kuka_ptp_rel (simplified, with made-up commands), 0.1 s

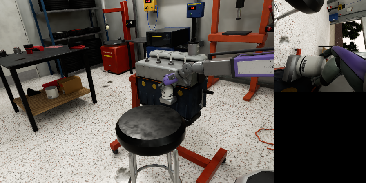R joints 63 79 126 13 -28 -70, 393 -676 795, -17 -62 -77, 96 -27 0, 67, tips 15 7 123, 25 88 123, 7 89 123, -8 29 64, -17 31 56. Torso joints 569. Camera 941 360 1300, -28 -87 -40, -94 34 -9

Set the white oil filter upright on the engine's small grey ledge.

PTP_REL {A1 -0.83, A2 0.02, A3 1.4, A4 -6.54, A5 0.25, A6 8.16}
GRIP(51.5)
